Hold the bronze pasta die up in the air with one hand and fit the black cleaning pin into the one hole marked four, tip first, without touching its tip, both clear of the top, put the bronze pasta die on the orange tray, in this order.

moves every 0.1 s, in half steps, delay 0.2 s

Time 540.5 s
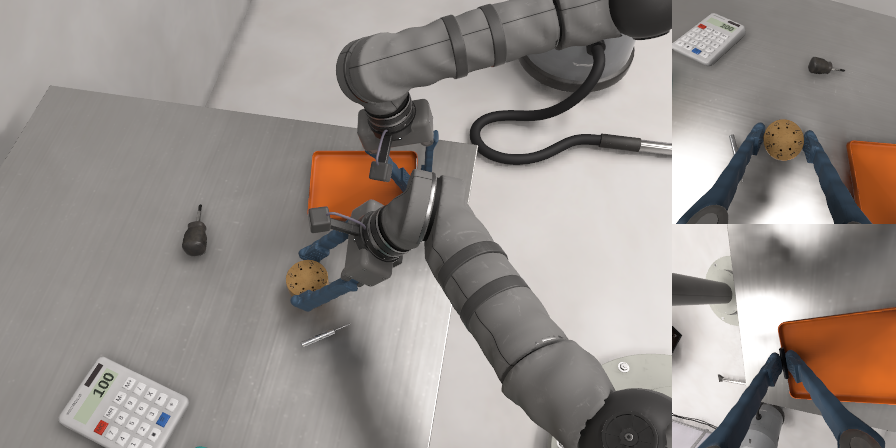C557 R520723405524597499403524505008e586644416 L478718363436577507511500599059e557651285

hold
R502506499
R500494500
R497480499
R496466500
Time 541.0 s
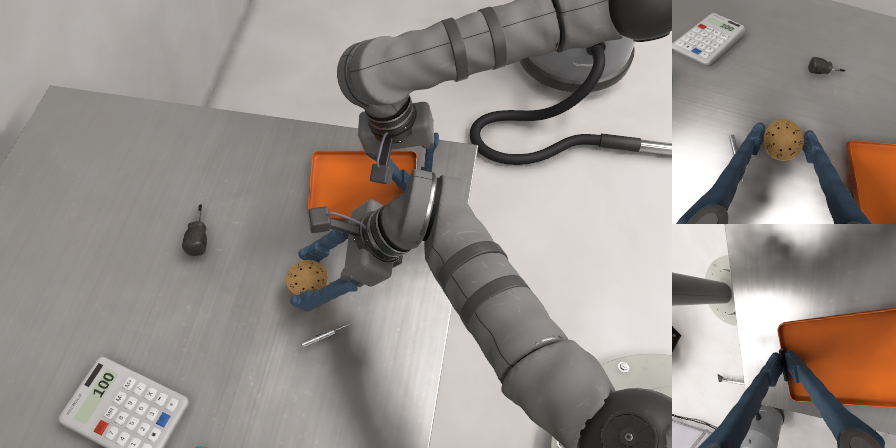C557 R520724405524597499403524505005e586645416 L478718363436577507511500599059e557651285

R494460500
R496470501
hold
hold
hold
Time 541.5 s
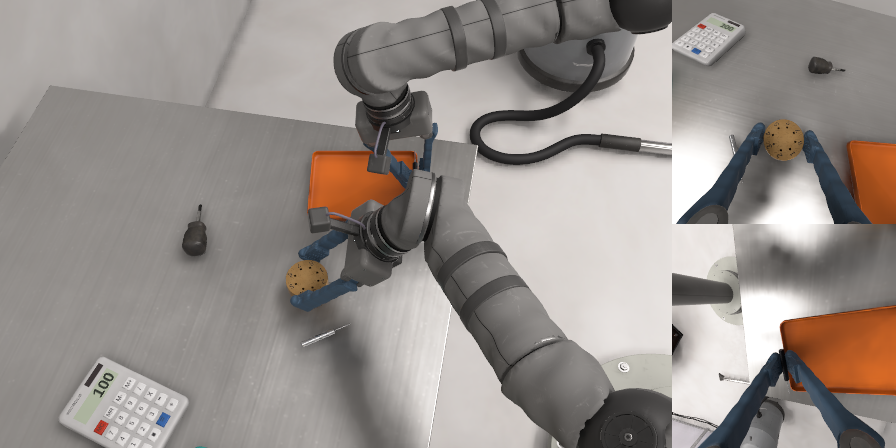C557 R520718405524597499403524505006e586644418 L477718363436577507511500599059e557651285

hold
R500498500500500500495
R499496498
R500494500
R500494500
R500494500
R500494500
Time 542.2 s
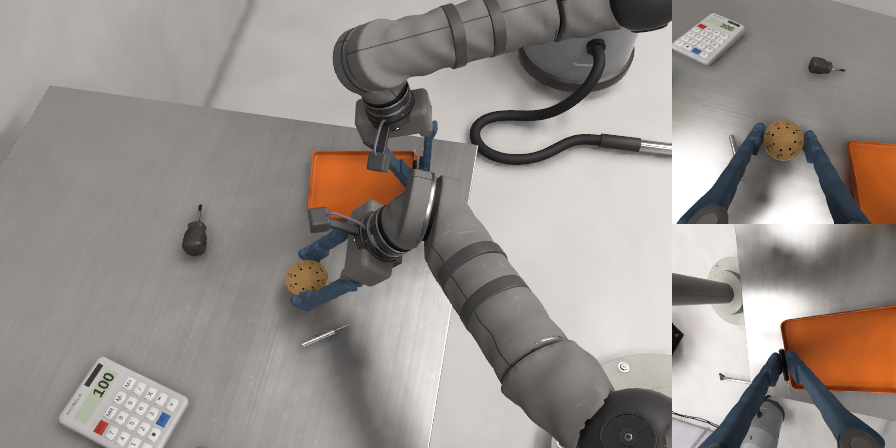C557 R520717405524597499403524504006e586643418 L477718363436577507511500599059e557651285

hold
hold
R500498500
hold
hold
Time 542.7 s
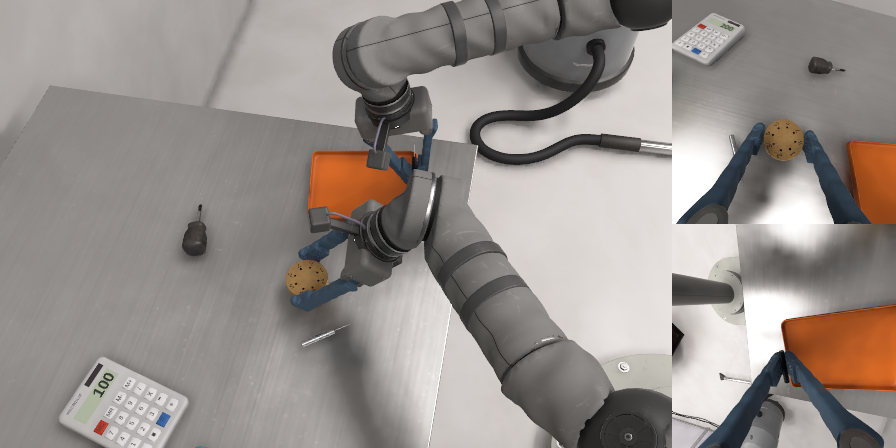C557 R520717405524597499403524505000e586643419 L477718363436577507511500599059e557651285

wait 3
R500490500 L502492499
R500478500498500501500 L503484501500502500500
R500454500492502501500 L503474503500508500500
R499436498482504503500 L506468504500514500500
R498426494469508504500 L509464505500520500500
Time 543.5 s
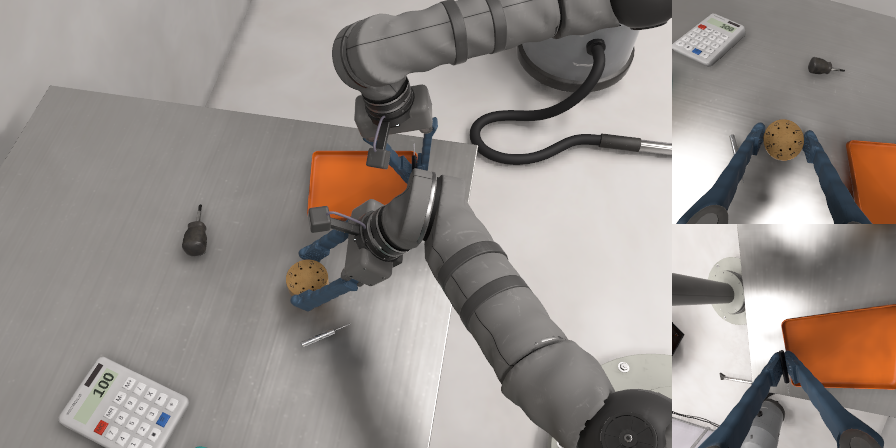C557 R519715405524597499403524504000e586643419 L478717363436577507511500599059e557651285

R498428494461510505500 L513464506500524500500
R497436493457510506500 L516466509500526500500
R494442491456510509500 L518466508500528500500
R494448490454512509500 L521468511500528500500
R494450490454512509500 L524470512500528500500
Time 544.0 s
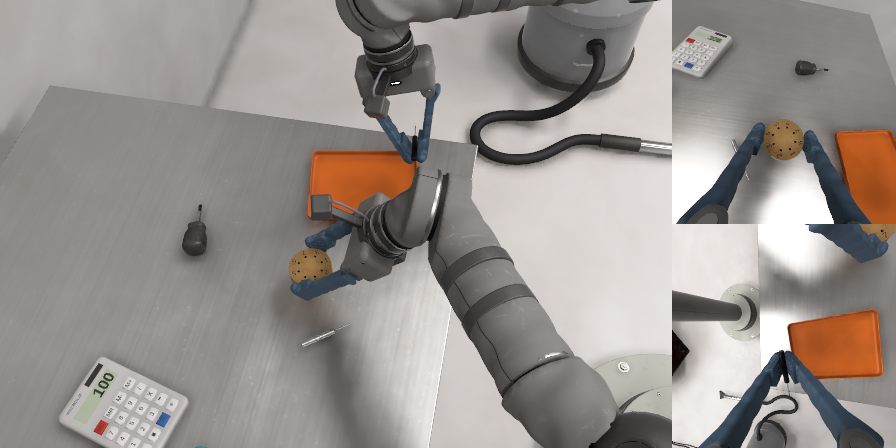C557 R519701404520596478402521505000e589641430 L480711364438577516525500597059e556648279

R493454488454512509500 L527472515500526500500
R492456486455512511500 L532472515500526500500
R492460484455512511500 L534472517500528500500e495480472
R492464484455512511500 L539472517500528500500e495478472
R491468482453512512500 L542474520500528500500
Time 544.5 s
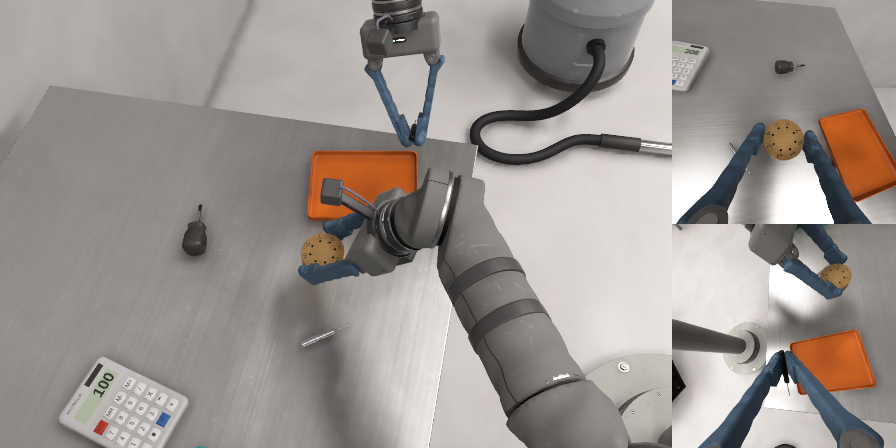C557 R517691401510585448402516507000e594644439 L485705367442577528544500590059e555645272

R488470481454512514500 L544476519502526499500
R490472480456512513500 L547474522500528500500
R489474477456512513500 L552476523500528500500
R488478475456512513500 L554476524500528500500
R487480473456512515500 L557480525500526500500
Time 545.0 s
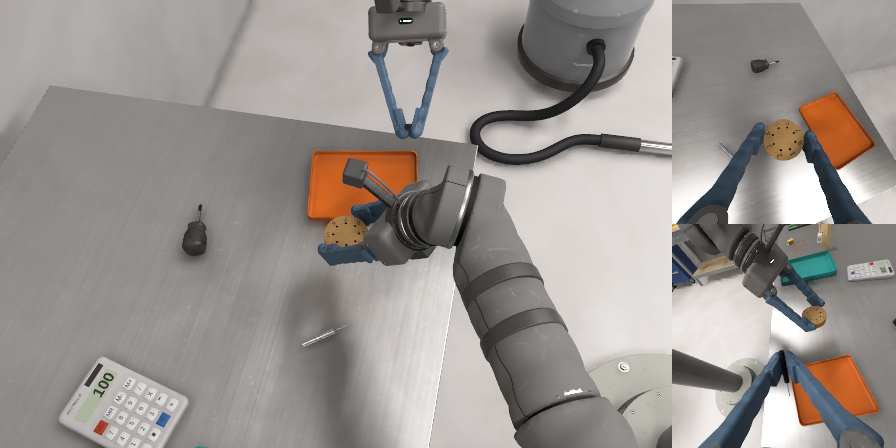C557 R515684397498564423401510511000e600651442 L494700371449577539561500579059e554642267

R489482472456512515500 L557480525500522500500
R489484472456512515500 L556484523502518499500
R488486470456512515500 L547486520
R488488468456512515500 L536490516500506500500
R485490463457512517500 L524492512
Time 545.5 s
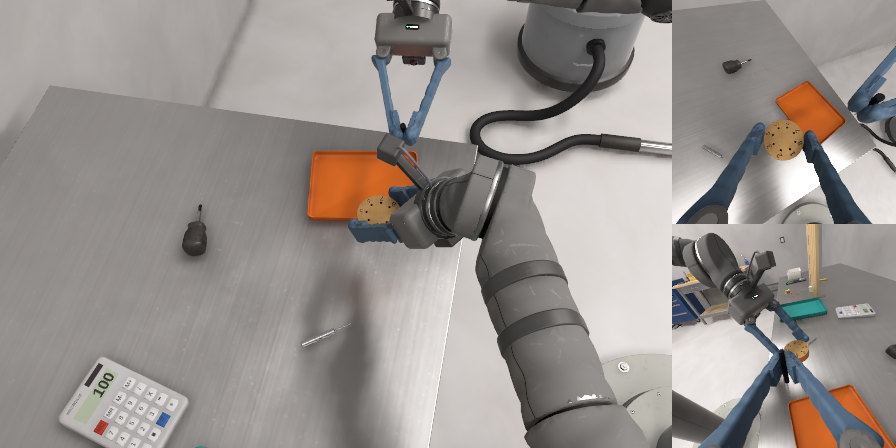C557 R513680392487539409401505516000e605661440 L504696375456577547573500568059e554640264

R484490459459512516500 L516494507
R480494439466510513500
R476498423478506509500
R478500423
R482502438
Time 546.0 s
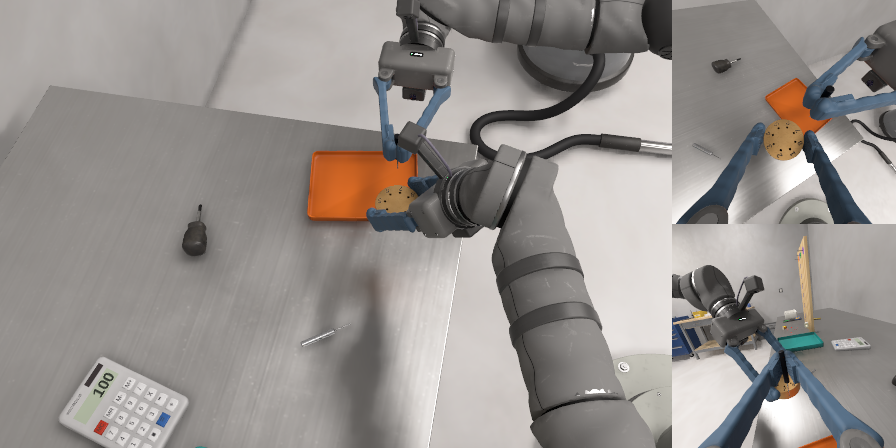C557 R510678385477508403403501523000e607669431 L510695378458577548576500565059e554641265

R489500461
R495502476
hold
hold
hold
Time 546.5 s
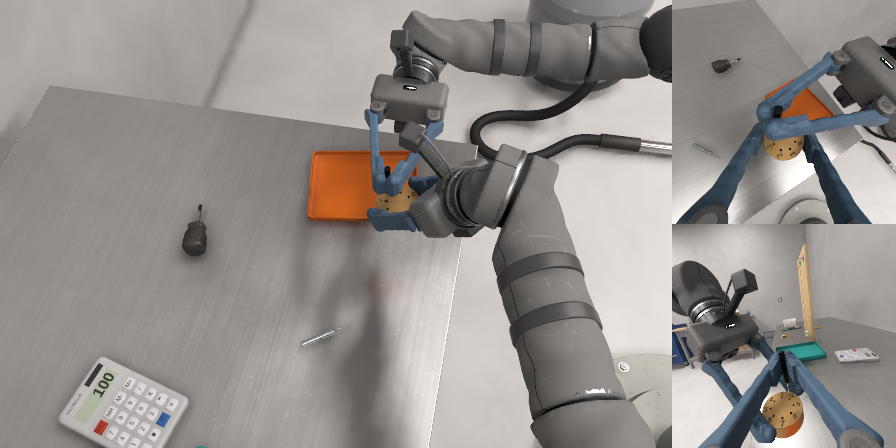C557 R506678372475500403403499525000e605671423 L510695378458577549576500565059e554641265

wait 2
R502504499
R502506499
R502510499
R500510500
R500510500
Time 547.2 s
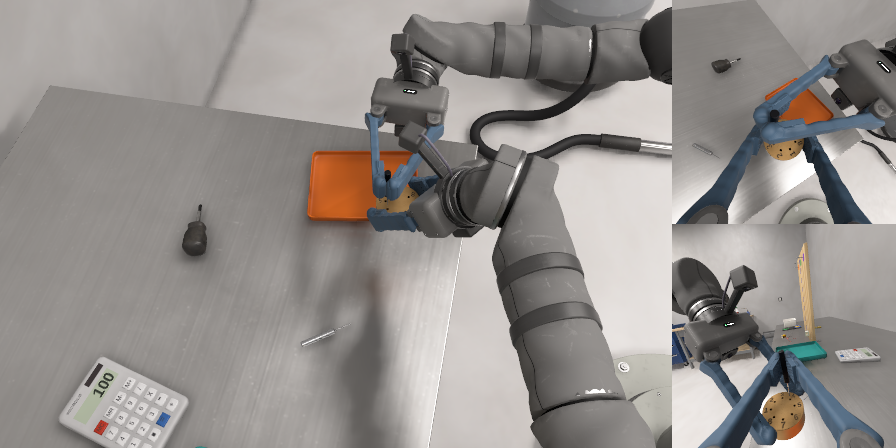C557 R507679371475500403403499525000e605671423 L510695378458577549576500565059e554641265

R500510500
R500510500
R500512500
R500512500
R500514500
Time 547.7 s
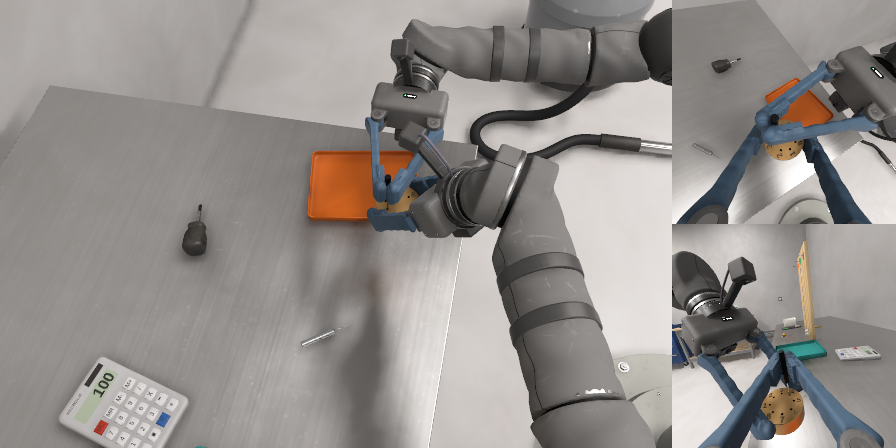C557 R507681371475500403403500525000e605671422 L510695378458577549576500565059e554641265

R500514500
R500514500
R500512500
hold
hold
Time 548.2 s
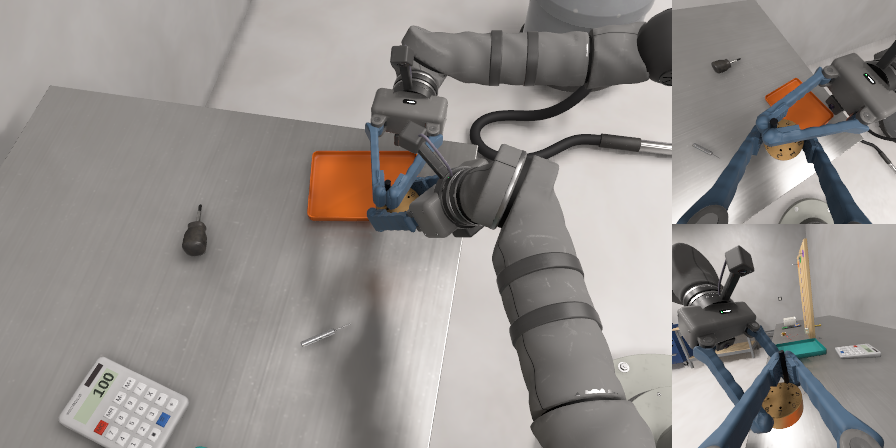C557 R507684371475500403403499525000e605671421 L510695378458577549576500565059e554641265

hold
R500502500500500500510
R500502500500500500507
hold
hold
hold
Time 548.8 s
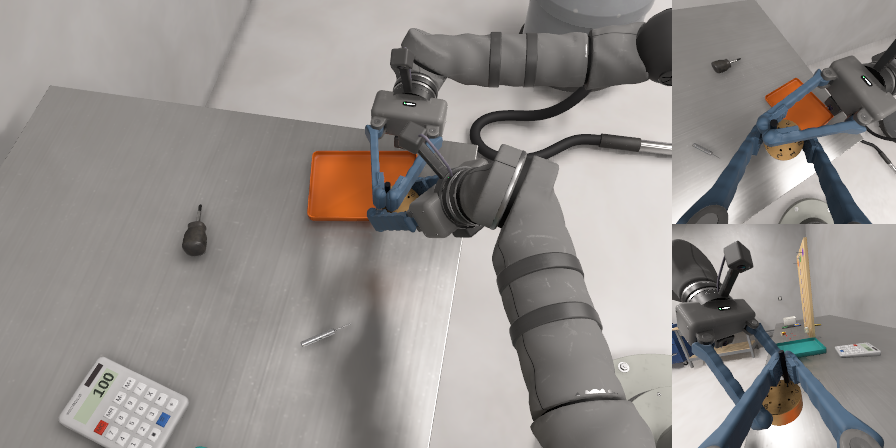C557 R507685371475500403403500525000e604670421 L510695378458577549576500565059e554641265

hold
hold
R502500506
R504500511
R508500527
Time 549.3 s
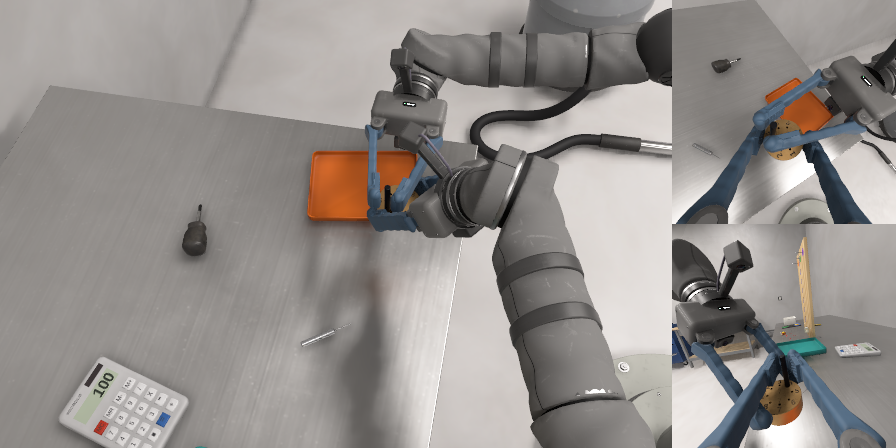C557 R506685371475500403403500525013e604670421 L510695378458577549576500565059e554641265

R513498544
R522496573e518498547
R534492596500500500513
R548484612 L498498505
R561472611500500500540 L495498515
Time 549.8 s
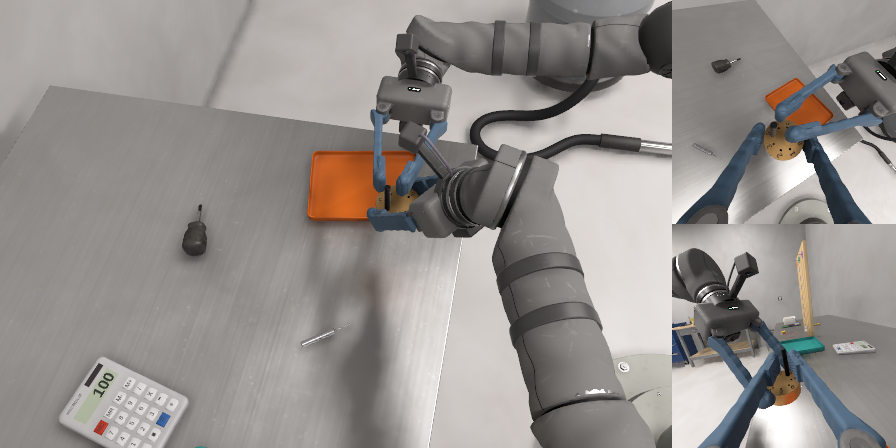C557 R508684378475500403403500525013e606671425 L510695378458577549576500565059e554641265

R574454596500500500540 L490498530500502500500
R585440574498498501540 L483500545
R588432549498498501540 L475504563500506500500
R585434529498498501540 L471512578500510500500e491496576
R565446513497498499539 L465522591500516500500e495498590
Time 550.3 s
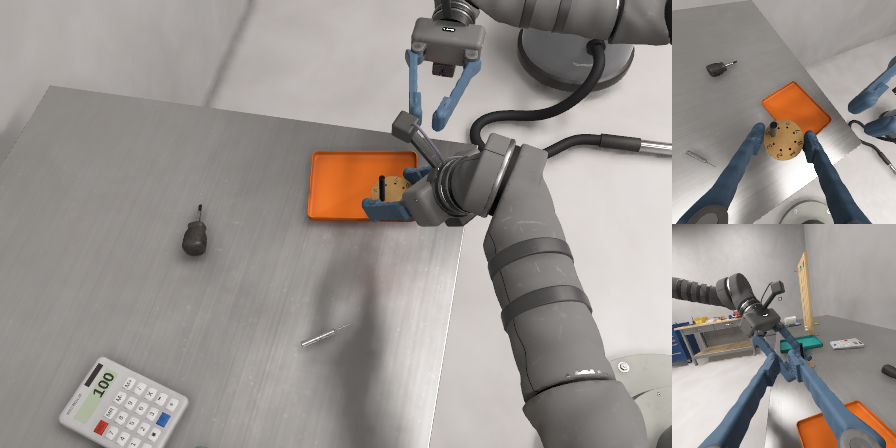C557 R523676400474501403403500526020e619674440 L508695383458577549576500565059e553641269

R545460504 L465536596501520502500e500504599
R523478499 L467556590503526501500
L471572578503528501500
R504498500 L479582556500522500500
L488582535
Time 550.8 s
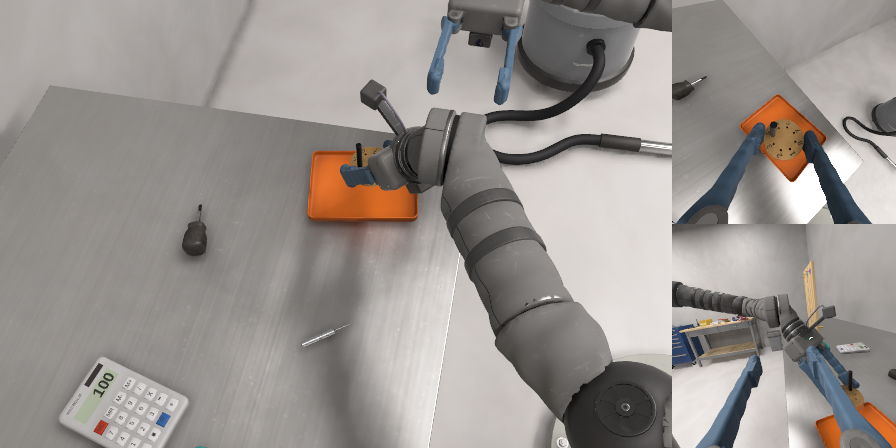C557 R534667403474500403403500526071e631678447 L501702402466577554584500554059e553641287

L496570517501504502500
L500556504
L498540501
L500530500
L500520500
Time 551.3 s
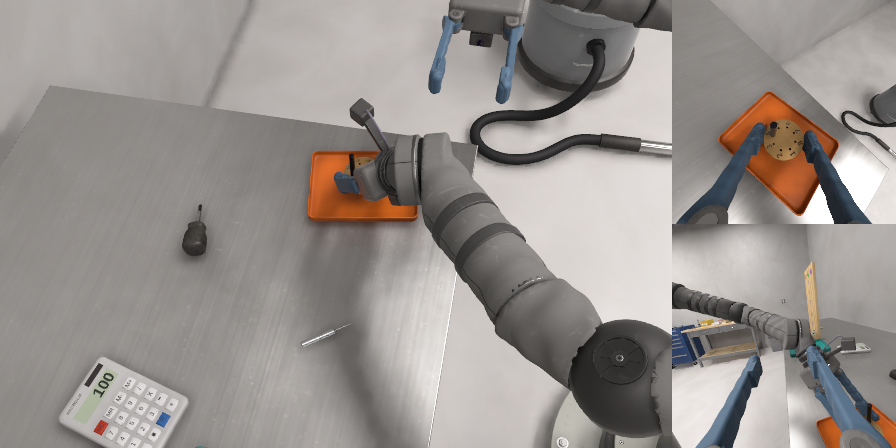C557 R534667403475500403403500525071e631678447 L499718408470577557588500547059e557648300

L501514497
hold
L502502499
hold
hold
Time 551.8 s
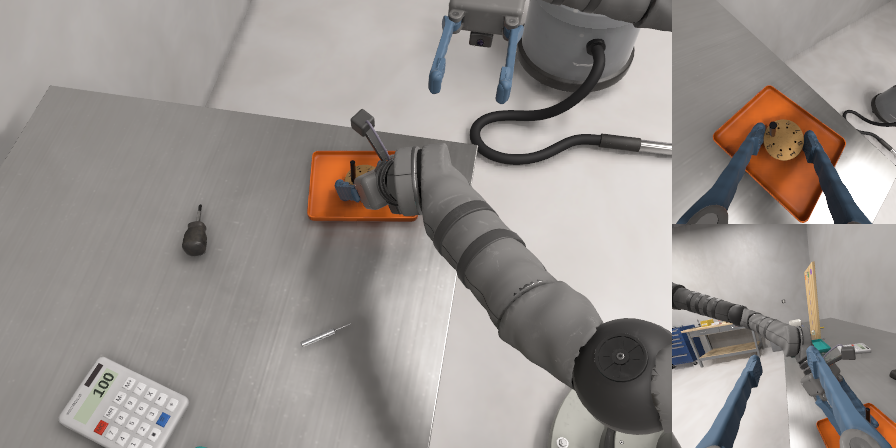C557 R534667403475500403403500525071e631678447 L499722408470576557588500547059e558650301

L500500500500500500515
hold
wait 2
L500502500
hold
hold
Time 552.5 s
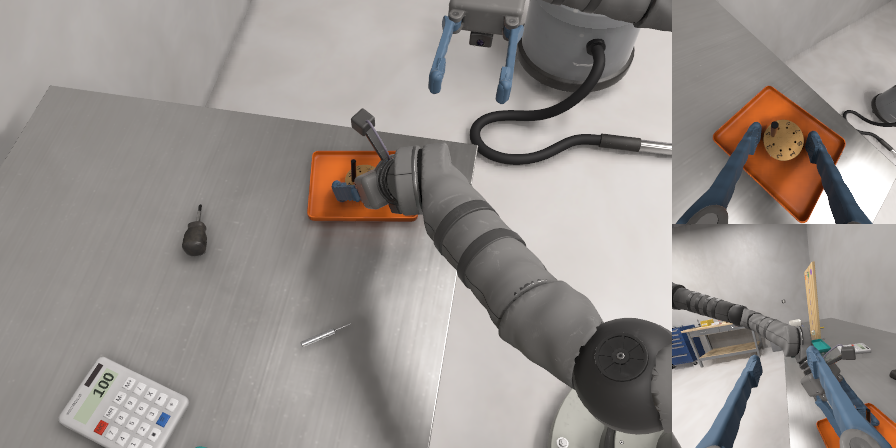C557 R534667403475500403403500525071e631678447 L499722408470576557588500547074e559650301

L500498500
L499496498
L500486496
L503476492499500498503
L509458484
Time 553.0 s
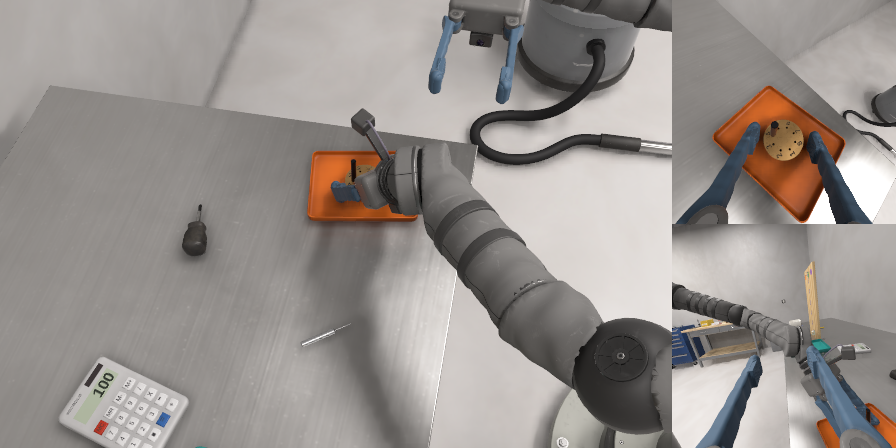C557 R534667403475500403403500525071e631678447 L499721408470576557588500547074e559650301

L514438475500500500517
L520420464e473462431
L525408454500500500508
L527408449
L527416449
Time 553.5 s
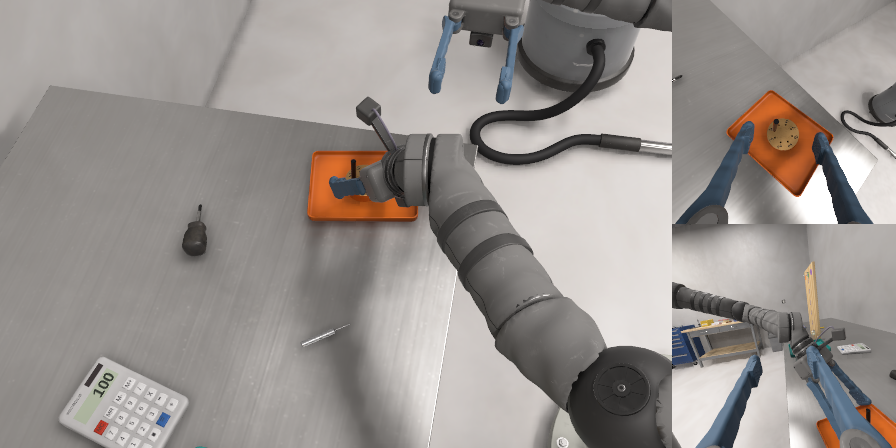C557 R534667403475500403403500525071e631678447 L501712404469576557588500547091e555647293

L523432459
L516452470
L510472483
L505486491
hold
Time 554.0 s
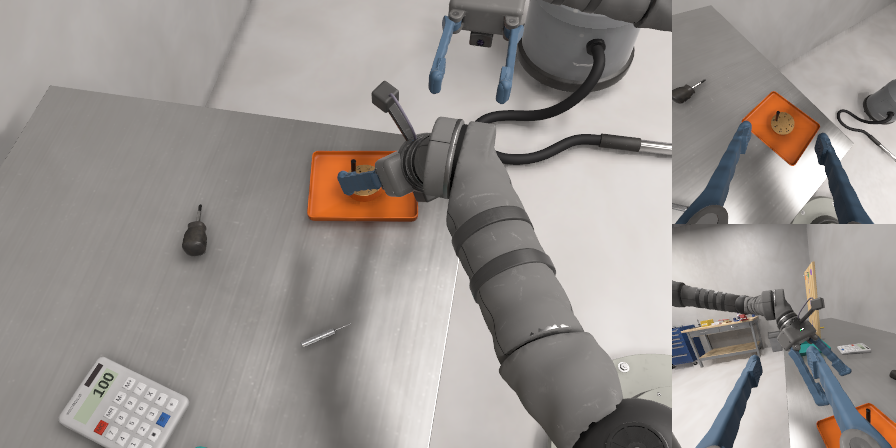C557 R534667403475500403403500525071e631678447 L506696395469576557588500547099e552639279

hold
hold
hold
hold
hold
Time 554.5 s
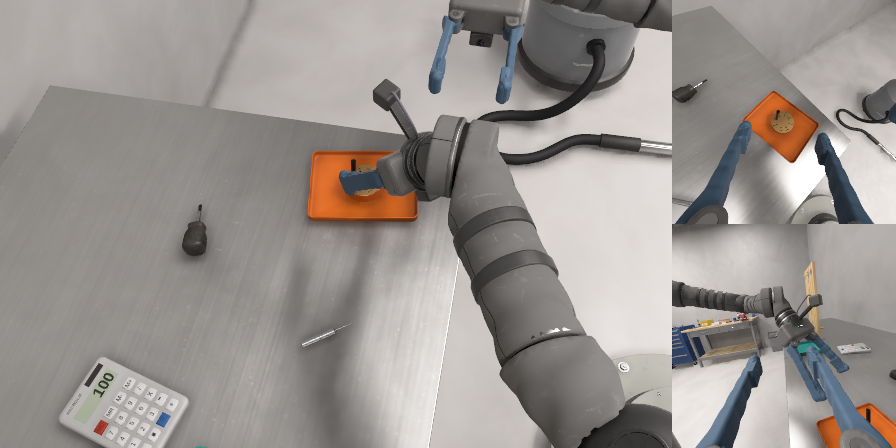C557 R534667403475500403403500525071e631678447 L506694394470577557588500547099e551638278

hold
hold
hold
hold
hold
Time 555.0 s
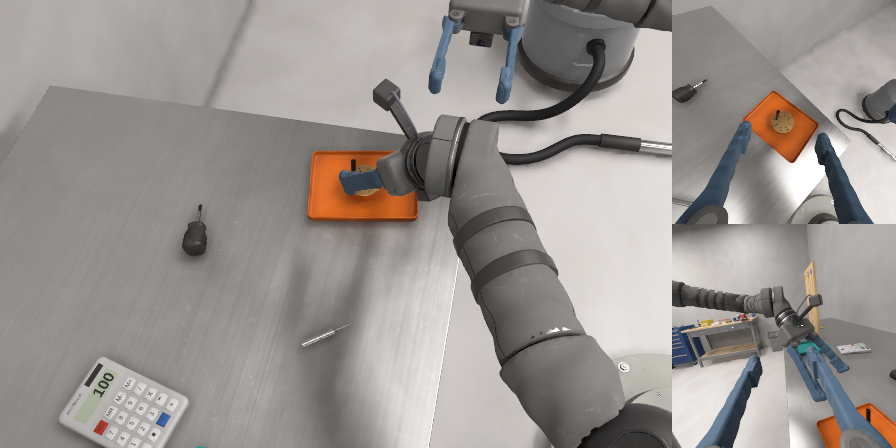C557 R534667403475500403403500525071e631678447 L506694394470577557588500547099e551638278

done
